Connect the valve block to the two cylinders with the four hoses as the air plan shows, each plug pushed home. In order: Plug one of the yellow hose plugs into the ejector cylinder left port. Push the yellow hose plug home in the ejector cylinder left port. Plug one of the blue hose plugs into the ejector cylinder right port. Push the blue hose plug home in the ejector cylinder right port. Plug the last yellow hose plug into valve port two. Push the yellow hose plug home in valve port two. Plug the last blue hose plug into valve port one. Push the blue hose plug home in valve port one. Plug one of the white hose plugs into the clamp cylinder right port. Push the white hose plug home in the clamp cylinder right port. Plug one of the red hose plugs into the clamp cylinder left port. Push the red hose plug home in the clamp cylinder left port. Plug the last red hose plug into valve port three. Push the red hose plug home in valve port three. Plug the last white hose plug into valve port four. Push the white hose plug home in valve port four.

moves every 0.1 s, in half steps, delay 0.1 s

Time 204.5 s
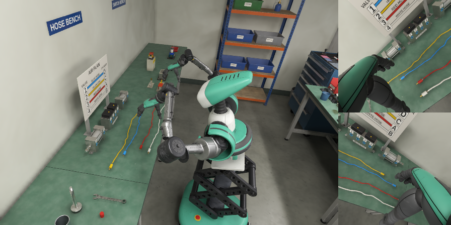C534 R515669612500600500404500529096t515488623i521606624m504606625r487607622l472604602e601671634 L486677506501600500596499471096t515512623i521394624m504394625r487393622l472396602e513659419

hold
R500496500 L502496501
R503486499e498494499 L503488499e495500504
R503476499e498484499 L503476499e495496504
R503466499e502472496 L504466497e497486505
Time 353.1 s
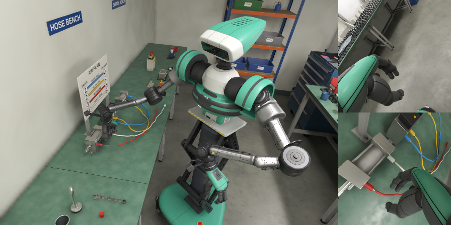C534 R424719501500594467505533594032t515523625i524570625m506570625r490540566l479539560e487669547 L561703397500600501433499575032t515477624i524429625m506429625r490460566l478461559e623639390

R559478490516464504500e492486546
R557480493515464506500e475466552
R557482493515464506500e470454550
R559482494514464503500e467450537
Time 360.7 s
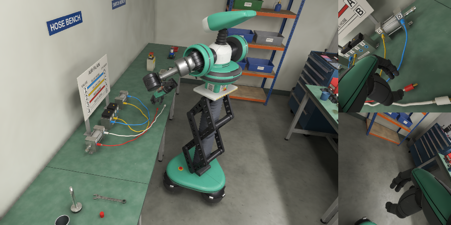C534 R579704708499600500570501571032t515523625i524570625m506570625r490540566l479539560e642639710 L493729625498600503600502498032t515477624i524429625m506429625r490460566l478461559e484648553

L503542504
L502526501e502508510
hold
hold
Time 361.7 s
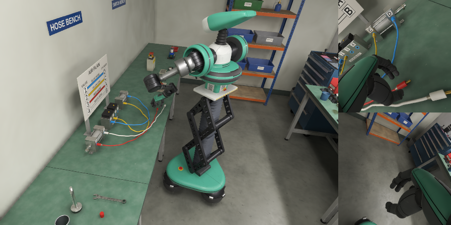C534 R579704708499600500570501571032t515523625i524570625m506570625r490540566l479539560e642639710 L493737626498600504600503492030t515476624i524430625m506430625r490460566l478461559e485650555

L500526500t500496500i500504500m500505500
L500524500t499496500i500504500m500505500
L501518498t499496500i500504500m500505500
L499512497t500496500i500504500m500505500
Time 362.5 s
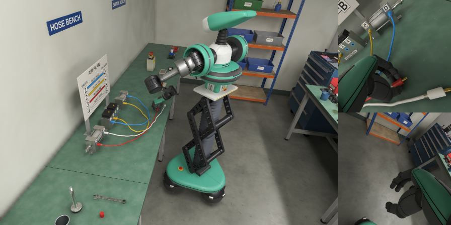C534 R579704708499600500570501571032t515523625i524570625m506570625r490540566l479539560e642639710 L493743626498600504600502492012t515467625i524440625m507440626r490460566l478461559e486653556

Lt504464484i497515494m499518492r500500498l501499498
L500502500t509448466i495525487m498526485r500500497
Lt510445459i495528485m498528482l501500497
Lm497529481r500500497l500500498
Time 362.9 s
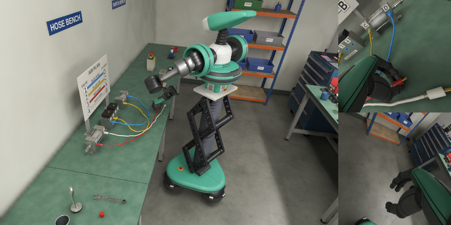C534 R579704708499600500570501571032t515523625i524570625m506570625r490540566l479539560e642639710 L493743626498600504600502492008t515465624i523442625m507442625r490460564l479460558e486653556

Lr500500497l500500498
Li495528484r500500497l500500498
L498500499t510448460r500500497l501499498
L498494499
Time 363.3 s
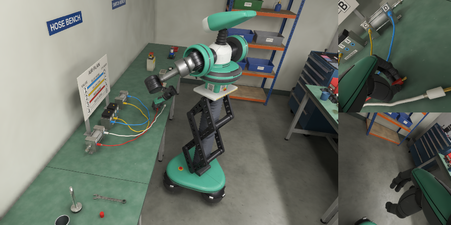C534 R579704708499600500570501571032t515523625i524570625m506570625r490540566l479539560e642639710 L494743626498600504600502492007t515464624i523442625m506442625r490460561l479460555e486653556

L491482500500496500500r500499497l500499498
L482466500500494500500
L471456494500486500500
L459452488498476499500i495529484r499499499l500499498e488472489
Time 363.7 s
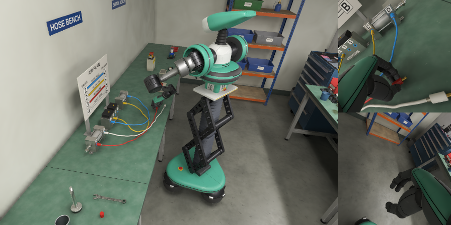C534 R579704708499600500570501571032t515523625i524570625m506570625r490540566l479539560e642639710 L492739626498600504600502495007t515463623i523441625m506442625r490459558l479459553e485651555

L452454480499468497500e488472489
L452462475499464497500
L455472470499464497500t509448461r500499499
L456478468498464499500
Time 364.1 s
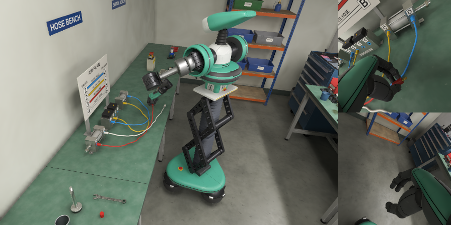C534 R579704708499600500570501571032t515523625i524570625m506570625r490540566l479539560e642640710 L482730622499600503599500516007t515463623i524441625m506441625r490458557l478458551e483646551

L458482467498466499500
L459486466499466497500
L458490463499464497500
L459494461498464499500
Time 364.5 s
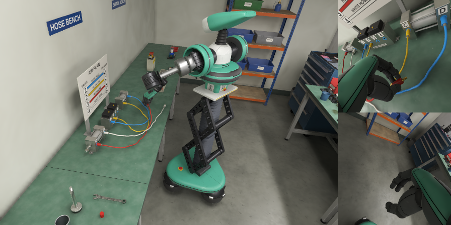C534 R579704708499600500570501571032t515523625i524570625m506570625r490540566l479539560e642639710 L473726615500600502591499541007t515463623i524442625m506441625r490458556l478458551e482643548

L460496459498466499500
L459498457498466499500
L460498455499466497500e499486488
L459500452499466497500m498530480r500499500e499486488
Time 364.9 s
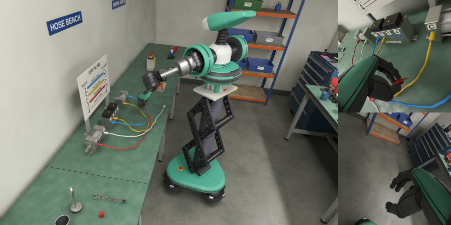C534 R579704708499600500570501571032t515523625i524570625m506570625r490540566l479539560e642639710 L464725606501600501577499563007t515463623i524442625m506441625r490458556l478458551e483641545

L457504449498466499500e501486485
L459510445498470499500e502488483
L462510447500480500500
L471510456
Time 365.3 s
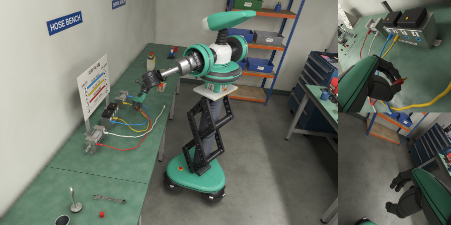C534 R579704708499600500570501571032t515523625i524570625m506570625r490540566l479539560e642639710 L455726596502600501560498580007t515463623i524442625m506441625r490457556l478458551e483638542

L481506468
hold
hold
hold
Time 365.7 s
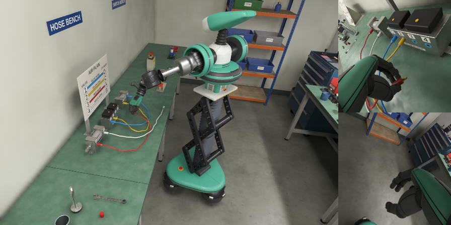C534 R579704708499600500570501571032t515523625i524570625m506570625r490540566l479539560e642639710 L451728589502600501557498582007t515463623i524442625m506441625r490457556l478458551e483636538

hold
hold
L484502487500490500500
L467506476502478501500
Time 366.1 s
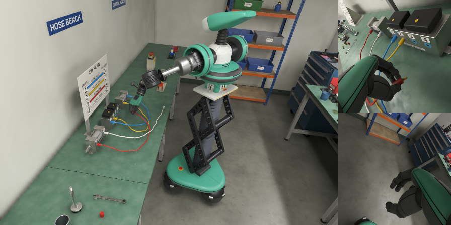C534 R579704708499600500570501571032t515523625i524570625m506570625r490540566l479539560e642639710 L451728589501600501557498582007t515463623i524442625m506441625r490457556l478458551e483636538

L457508474503470504500
L453506478503466504500
L448506482503464504500
L446506488503464504500
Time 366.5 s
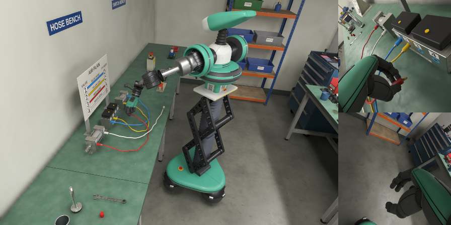C534 R579704708499600500570501571032t515523625i524570625m506570625r490540566l479539560e642639710 L442730584499600503539498592007t515463623i524442625m506441625r490457556l478458551e483637540

L445506494501470503500
L444504500501480503500
L456502502
L474500502t509449462i494529484m497531479
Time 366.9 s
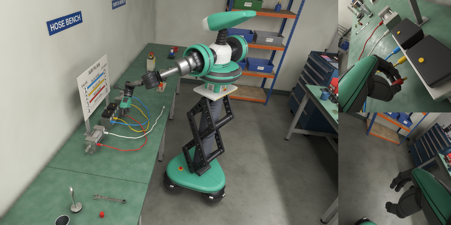C534 R579704708499600500570501571032t515523625i524570625m506570625r490540566l479539560e642639710 L430731583497600504518497598007t515463623i524442625m506441625r490457556l478458551e482641548

L488500501499500502500
hold
hold
hold
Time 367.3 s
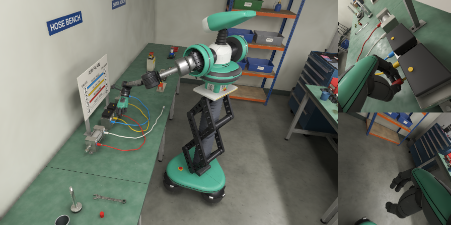C534 R579704708499600500570501571032t515523625i524570625m506570625r490540566l479539560e642639710 L427731583496600503517497598007t515463623i523442625m507441625r490457556l478458551e482642550

L496498500502498501500
L491496500
L491496500502498501500
L493498501
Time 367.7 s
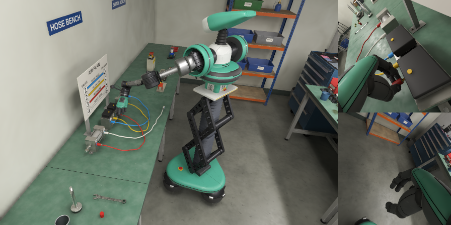C534 R579704708499600500570501571032t515523625i524570625m506570625r490540566l479539560e642639710 L425731583496600504516497599007t515463623i523442625m507441625r490457556l478458551e482642550

L492498503
L492498503
hold
hold
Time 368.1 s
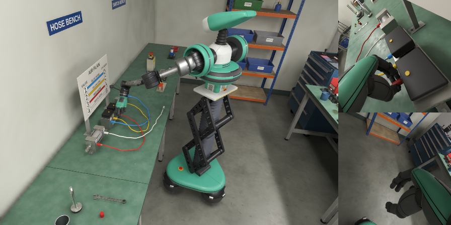C534 R579704708499600500570501571032t515523625i524570625m506570625r490540566l479539560e642639710 L425731583496600504516496599007t514463623i523442625m507441625r490457556l478458551e482642551

hold
L492500503
L488500501
L487498503
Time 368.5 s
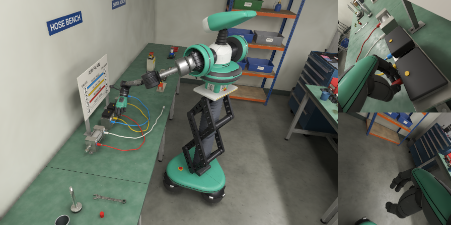C534 R579704708499600500570501571032t515523625i524570625m506570625r490540566l479539560e642639710 L424731583496600504516497599007t514463623i523442625m507441625r490457556l478458551e482643552

hold
Lt512449463m497532478
hold
L491498504
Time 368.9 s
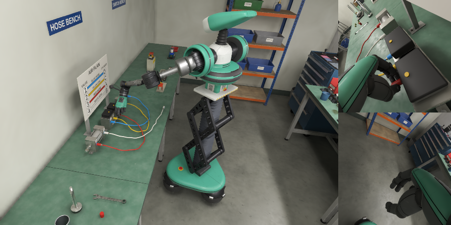C534 R580704708499600500570501571032t515523625i524570625m506570625r490540566l479539560e642639710 L424731583496600504516497599007t513463623i523442625m506441625r490457556l478458551e482643552

L496498503
L502498501
L512500499
L521500498
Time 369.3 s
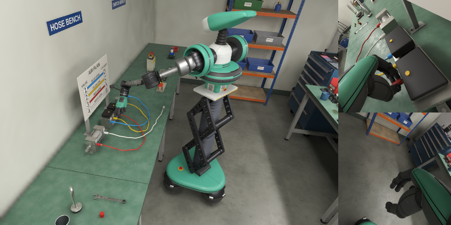C534 R579704708499600500570501571032t515523625i524570625m506570625r490540566l479539560e642639710 L425731583496600504516496599007t514464624i523442625m506441625r490457556l478458551e482642551

hold
L508498497
L503498499
hold
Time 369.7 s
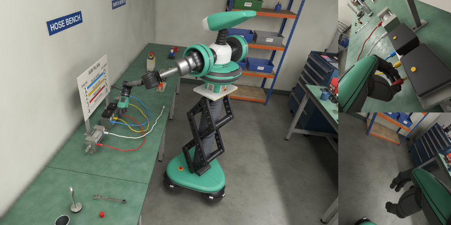C534 R579704708499600500570501571032t515523625i524570625m506570625r490540566l479539560e642639710 L427731583496600504516496599007t515464624i523442625m506442625r490457556l478458551e482642549

hold
L491498500498500499500
L484496501
L486498502
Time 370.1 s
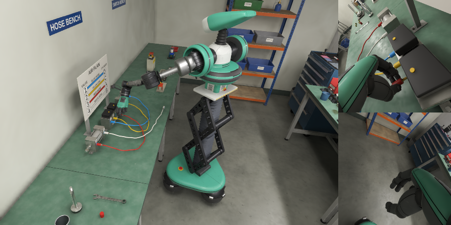C534 R579704708499600500570501571032t515523625i524570625m506570625r490540566l479539560e642639710 L426731583496600504516497599007t515464624i523442625m506442625r490457556l478458551e482642549

L490500502
L491498500
L493498501
L493498501499500502500
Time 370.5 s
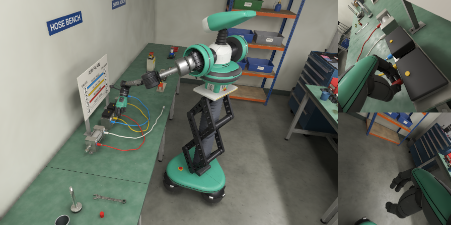C534 R579704708499600500570501571032t515523625i524570625m506570625r490540566l479539560e642639710 L425731583496600503516497599007t515464624i523442625m506442625r490457556l478458551e482642551

hold
Lt510449463m497531477
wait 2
L500498500
L507498499
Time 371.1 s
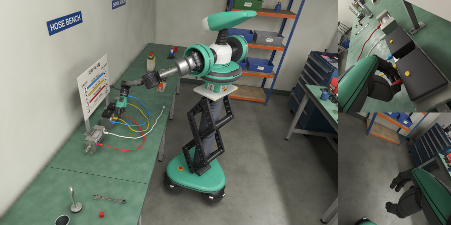C534 R579704708499600500570501571032t515523625i524570625m506570625r490540566l479539560e642639710 L424731583496600503516498599007t514464624i523442625m507442625r490457556l478458551e482643552

L513502497
L517504498
L513502497e498492495
hold
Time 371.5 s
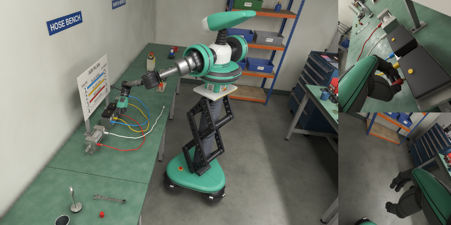C534 R579704708499600500570501571032t515523625i524570625m506570625r490540566l479539560e642639710 L426731583495600503516498599007t515464624i523442625m507442625r490457556l478458551e482642550

hold
hold
hold
hold
L493500501501500498500
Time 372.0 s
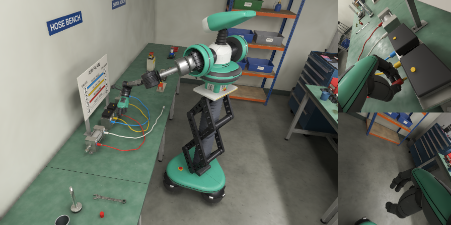C534 R579704708499600500570501571032t515523625i524570625m506570625r490540566l479539560e642639710 L427731583496600503516498599007t515464624i523442625m507442625r490457556l478458551e481641550

L485502503
L487502504
L490500502
L491498500
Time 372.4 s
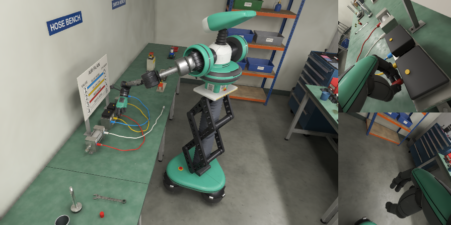C534 R579704708499600500570501571032t515523625i524570625m506570625r490540566l479539560e642639710 L425732583497600503516497599007t515464624i523442625m507442625r490457556l478458551e481642552

L493498501
hold
hold
hold
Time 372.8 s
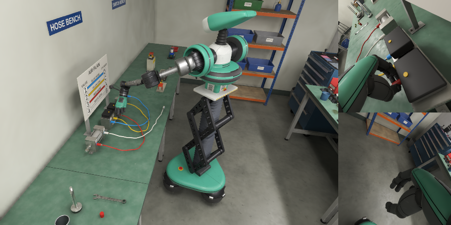C534 R579704708499600500570501571032t515523625i524570625m506570625r490540566l479539560e642639710 L424731583496600503516497599007t515464624i523442625m507442625r490457556l478458551e481642552

L496500503t509449464m497532476
L494500504
L491500504
L488500505
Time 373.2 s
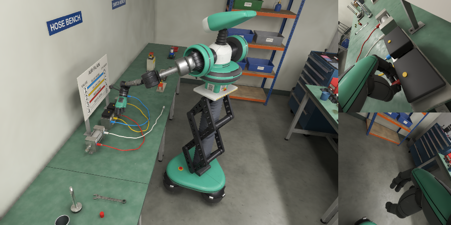C534 R579704708499600500570501571032t515523625i524570625m506570625r490540566l479539560e642639710 L424732583497600503516497599007t514464624i523442625m506442625r490457556l478458551e481642553

L488500505
L487500504
hold
L493500505
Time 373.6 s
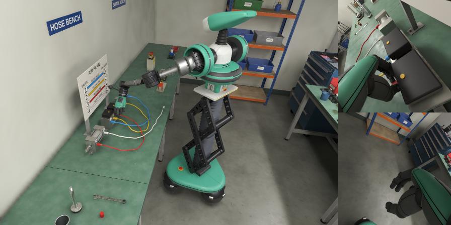C534 R579704708499600500570501571032t515523625i524570625m506570625r490540566l479539560e642639710 L422732583497600503516497599007t514464624i523442625m506442625r490457556l478458551e481643554

hold
hold
L496500503t507458477i496522489m498525483
L499500502500500500500t502484495i499508497m499510496
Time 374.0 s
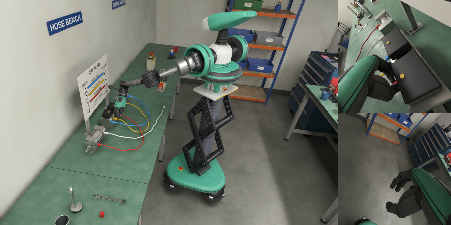C534 R579704708499600500570501571032t515523625i524570625m506570625r490540566l479539560e642639710 L422732583497600503516497599007t514464624i523442625m506442625r490457556l478458551e481643554

L500500500t499500500i499499500m500499500
L501500503t499500499i498498500
L504500502501500498500t500501499i499498500m500498500
L504500500500498496500t500501499i500498499m500498499
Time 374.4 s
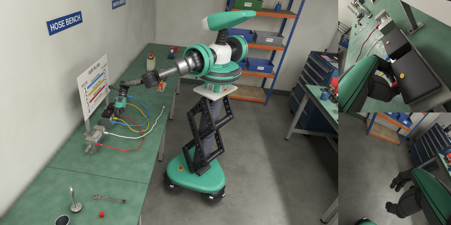C534 R579704708499600500570501571032t515523625i524570625m506570625r490540566l479539560e642639710 L423732583497600503516497599012t514467624i523439625m506440625r490457556l478458551e481643554

L511502497499496493500t500506500i500495500m500495500r500501501l500501501
L515504497499496493500t501506500i500494500m500495500r500500503
L511504497t501503501i500496501m500498501r500501504l501502505
Li500500501r500503505l500501504
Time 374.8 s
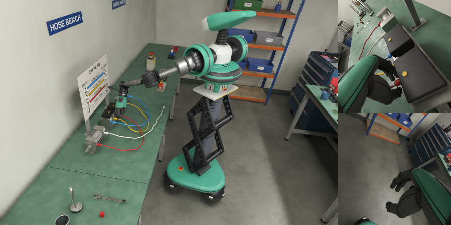C534 R579704708499600500570501571032t515523625i524570625m506570625r490540566l479539560e642639710 L425732583501600503513497599022t515472624i523434625m506435625r490457558l478459552e481643554

Li500502500m500501500r500502506l501502504
Lt500499500l501502503
Lr500499503l501501503
Lr500500502
